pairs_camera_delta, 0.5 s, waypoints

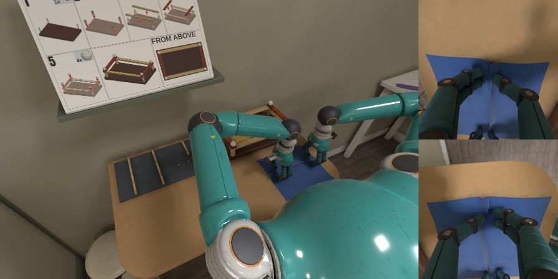R 435 89 904, 5 74 68, 39 61 -69, 12, tips 0 -14 144, 12 16 147, -12 16 147. L 278 139 857, 5 73 68, -38 -61 69, 16, tips 0 16 146, 12 -18 148, -12 -17 147. Base. Camera 719, -3 -72 -69

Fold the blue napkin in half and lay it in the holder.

R: position x=-3 y=-2 z=+9 rotation rx=+0.1 ry=+0.0 rz=+0.0 grip=+8 thumb thumb_x=+0 thumb_y=-5 thumb_z=+2 index index_x=+0 index_y=+2 index_z=+1 middle middle_x=+0 middle_y=+2 middle_z=+1 | L: position x=-4 y=-3 z=+9 rotation rx=+0.0 ry=-0.2 rz=+0.0 grip=+5 thumb thumb_x=+0 thumb_y=+6 thumb_z=+1 index index_x=+0 index_y=+1 index_z=-1 middle middle_x=+0 middle_y=+2 middle_z=-1 | base forward=+0 left=+0 turn_left=+0.0
